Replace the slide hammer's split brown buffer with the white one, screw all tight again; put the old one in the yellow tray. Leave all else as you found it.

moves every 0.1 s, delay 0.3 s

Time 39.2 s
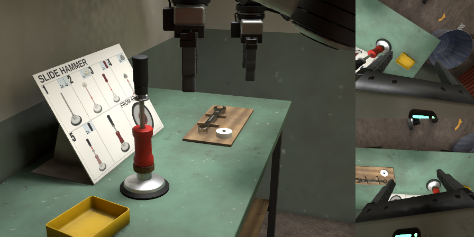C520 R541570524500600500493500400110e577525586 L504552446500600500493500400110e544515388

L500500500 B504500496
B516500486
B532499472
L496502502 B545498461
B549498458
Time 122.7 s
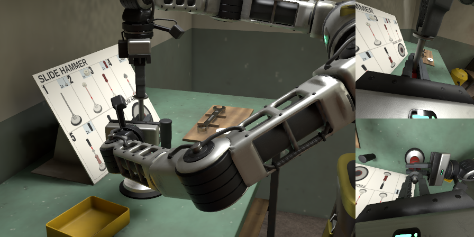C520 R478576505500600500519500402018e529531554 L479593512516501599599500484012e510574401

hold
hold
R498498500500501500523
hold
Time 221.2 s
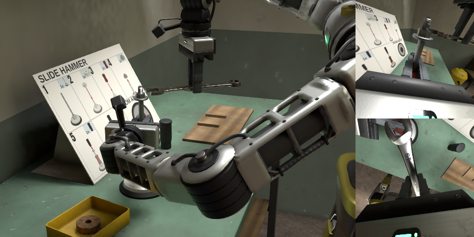C520 R509578517500600500471499596019e547517578 L479593512517502599599501483012e512577401

R495501500
R491501499499499500500
R490501498
R491500498500499500500
R494500499
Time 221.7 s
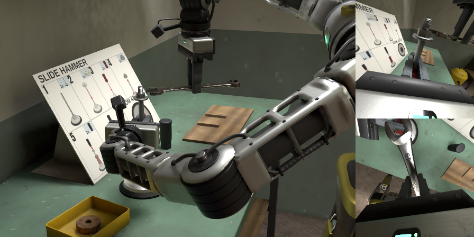C520 R508578517500600500471499596019e547517577 L479593512517502599599501483012e512577401

hold
hold
hold
R495502499
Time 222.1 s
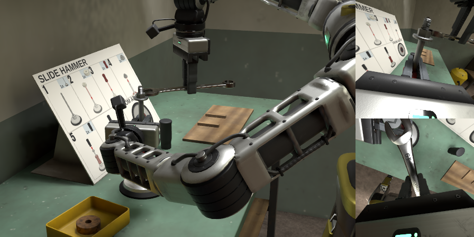C520 R505578516500600500469500595019e545517576 L479593512517502599599501483012e512577401

R492503497
R491503496500501500500
R491502495500502500500
R491502495500502500500
R491501495499502501500
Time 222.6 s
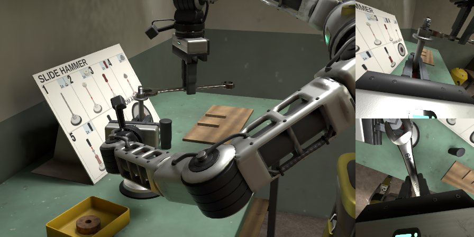C520 R505579515500600500470500595019e544518575 L479593512517502599599501483012e512577401

R491501495499503501500
R490501494
R491501495500502501500
R493501496500503501500
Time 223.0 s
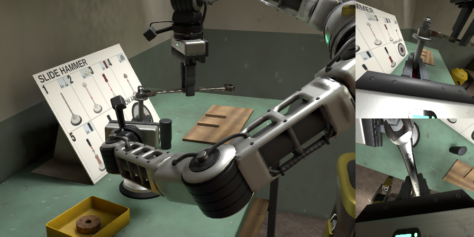C520 R505579514501600500473500596019e543518573 L479593512516502599599500484012e512577401

R497501498500503500500
R497500498499502500500
hold
hold
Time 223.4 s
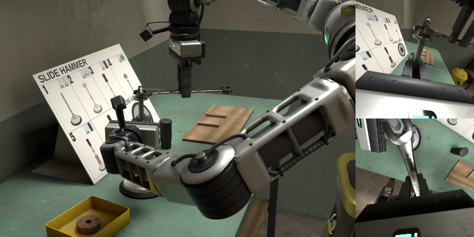C520 R502579512500600500476500597019e542517571 L479593512516502599599501484012e512577401

hold
R498501499500502500500
R498501497500505500500
R499501495500507499500
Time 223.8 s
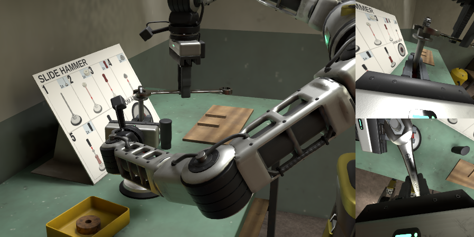C520 R502579511500600500478500598019e542517571 L479593512516502599599501484012e512577401

R499501493500509499500
R499501491500511500500
R499501491500511500500
R498501491500511499500e497494492
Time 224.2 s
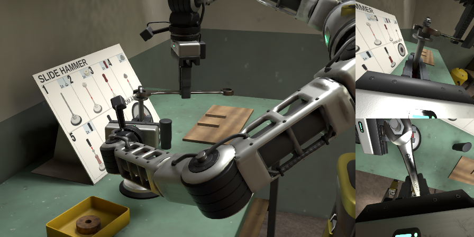C520 R503579509500600500487500599019e541517570 L479593512517502599599501483012e512577401

R498501490499511499500
R498501490499511500500
R497501490500511500500
R497501489499512500500
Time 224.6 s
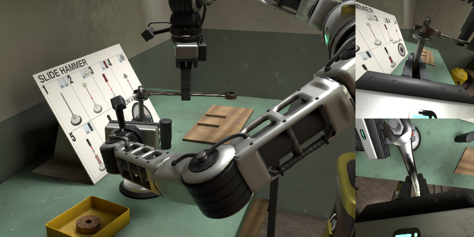C520 R503579505500600500502500600019e540515567 L479593512517501599599501483012e512577401

R496501489499511500500
R496500491499509499500
R497500493499507499500
R497501495499505500500
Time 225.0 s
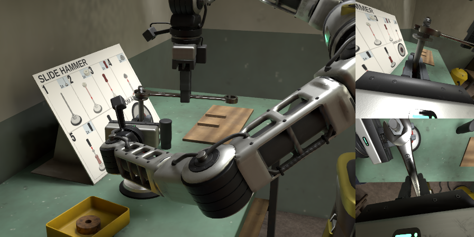C520 R503579502500600501516499599019e538514563 L479593512517501599599501483012e512577401

hold
L500521500
hold
hold
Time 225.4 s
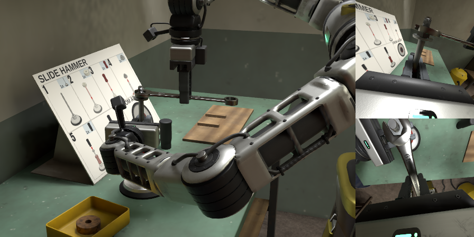C520 R503579501500600501521499598019e538514562 L479593512517501599599501483012e512577401

R497500498499501500500
R497500500499499500500
R498501501499497500500
R498501503499496500500
R501501504
R503500503500498500500
R504500502
